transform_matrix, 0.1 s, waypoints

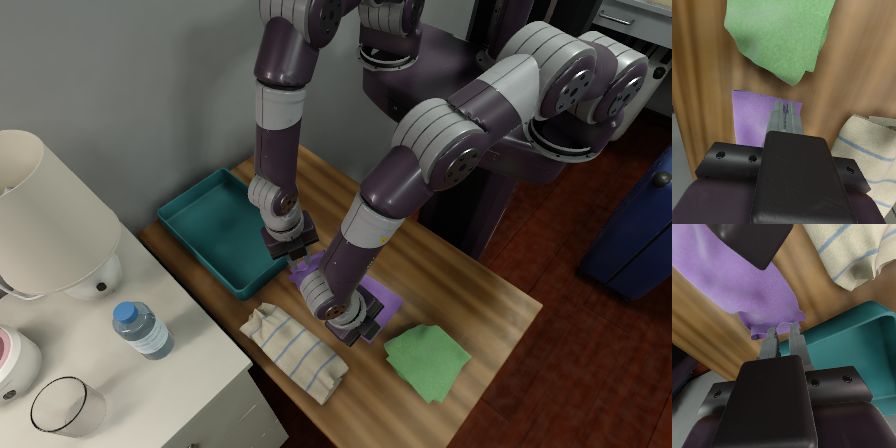R 441 -91 75, -10 4 -99, 91 -41 -11, 18. L 440 104 31, -34 18 -92, 94 -3 -35, 5. Base. Camera 706 275 790, -43 -42 -80, -68 73 -2
right matrix: 0.408 0.908 -0.101 0.441 0.913 -0.406 0.041 -0.091 -0.003 -0.109 -0.994 0.075; gripper: 0.018
left matrix: 0.093 0.935 -0.341 0.440 0.984 -0.033 0.176 0.104 0.154 -0.352 -0.923 0.031; gripper: 0.005
base: 0.000 0.000 0.000

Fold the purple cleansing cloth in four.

right matrix: 0.584 0.808 -0.075 0.435 0.811 -0.584 0.017 -0.081 -0.031 -0.071 -0.997 0.075; gripper: 0.013
left matrix: 0.095 0.936 -0.338 0.441 0.983 -0.035 0.181 0.104 0.158 -0.349 -0.924 0.032; gripper: 0.003
base: 0.001 0.000 0.001
